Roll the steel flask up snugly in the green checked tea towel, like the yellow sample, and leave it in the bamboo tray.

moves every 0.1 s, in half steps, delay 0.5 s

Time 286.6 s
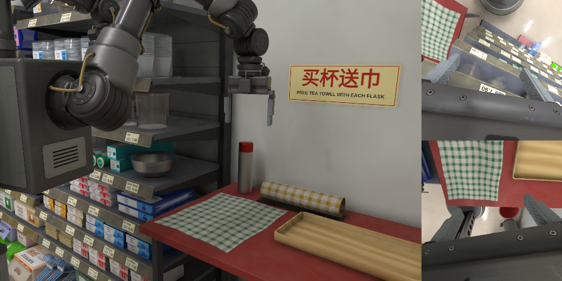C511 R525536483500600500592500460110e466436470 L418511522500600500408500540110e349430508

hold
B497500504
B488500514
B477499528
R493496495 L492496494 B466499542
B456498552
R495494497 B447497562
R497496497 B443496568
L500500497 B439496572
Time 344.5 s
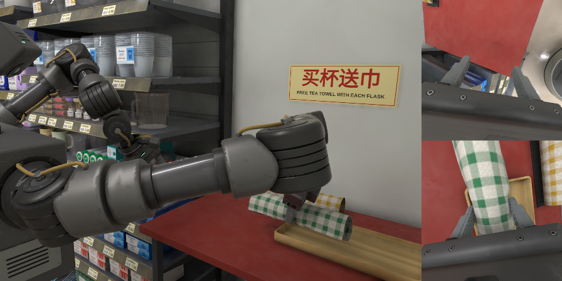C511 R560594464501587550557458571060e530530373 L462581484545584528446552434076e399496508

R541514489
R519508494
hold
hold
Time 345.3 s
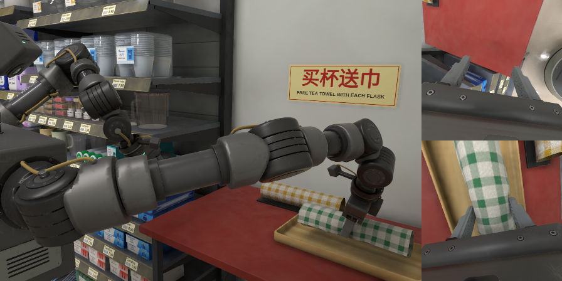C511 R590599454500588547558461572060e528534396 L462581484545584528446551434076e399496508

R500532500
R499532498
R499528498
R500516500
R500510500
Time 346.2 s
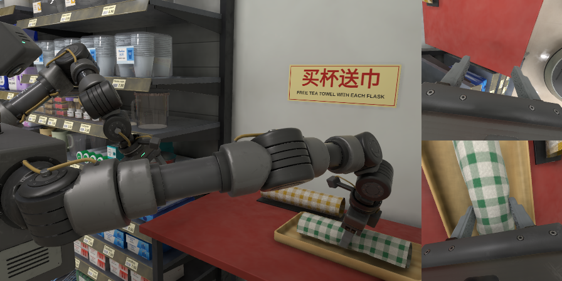C511 R590607454500588547558461572060e530538395 L462581484545584528446551434076e399496508

hold
hold
hold
hold
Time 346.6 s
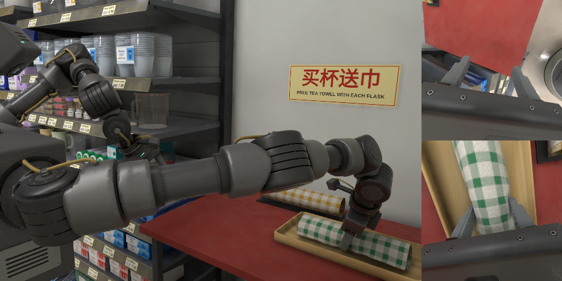C511 R590607454500588548558461572060e530539394 L462581484545584528446552434076e399496508

hold
R499496498
R499490496502500499500
R498480489503500497500
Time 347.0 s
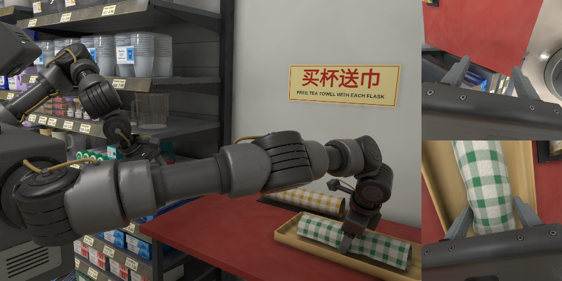C511 R591608454500588547558462572076e530540395 L462582484545584528446551434076e399496508

R497468481505500496500
R496454471508500493500
R496440461511500491500
R494432453513500491500
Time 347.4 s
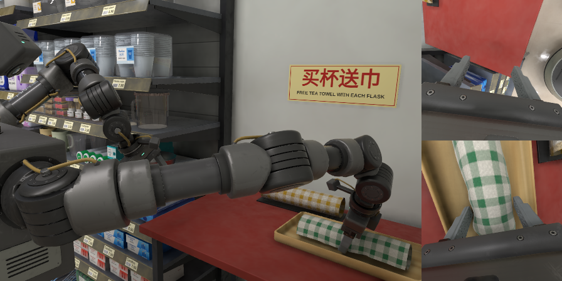C511 R590608454500588547558462572076e530539395 L462581484545584528446551434076e399496508

R491428450512500492500
R492436454508500493500
R494450466
R496472480502500499500
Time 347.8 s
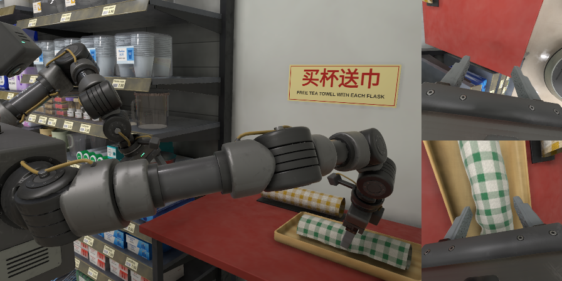C511 R590601450503586550557457570076e530536387 L462581484545584528446551434076e399496508

R498488491
hold
hold
hold
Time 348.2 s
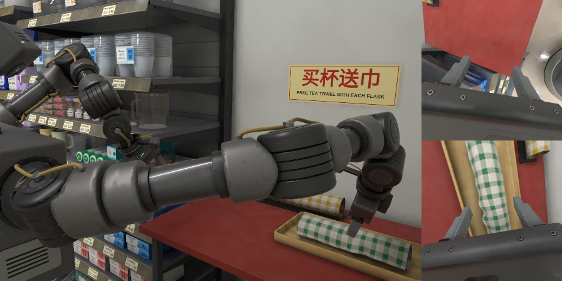C511 R589588440508582556554449567076e529531368 L462581484545584528446552434076e399496508

hold
hold
hold
hold
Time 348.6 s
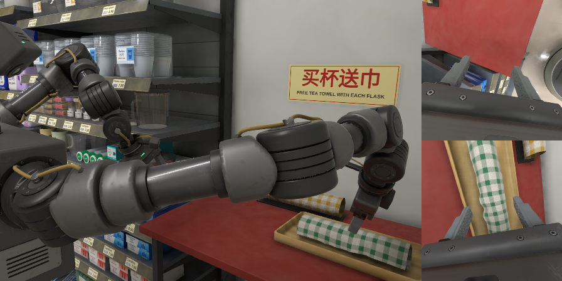C511 R588585438508582557554449567076e529529365 L462581484545584528446551434076e399496508

hold
hold
hold
hold
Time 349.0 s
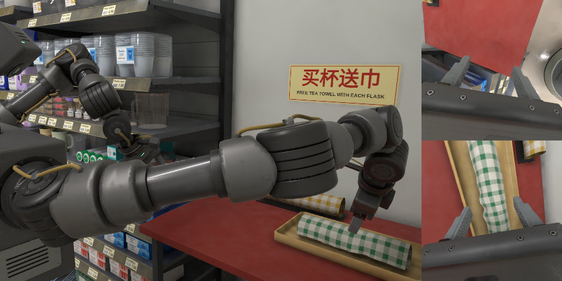C511 R588585438508582557554449567076e529529365 L462581484545584528446552434076e399496508

hold
hold
hold
hold
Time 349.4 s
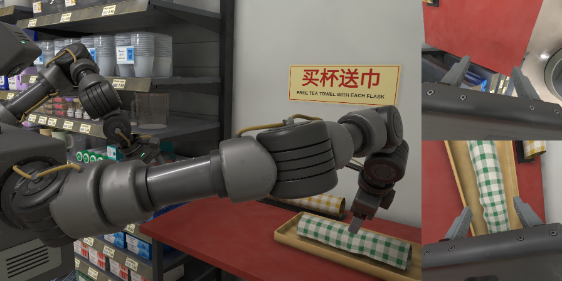C511 R588585438508582557554449567076e529529365 L462581484545584528446552434076e399496508

done
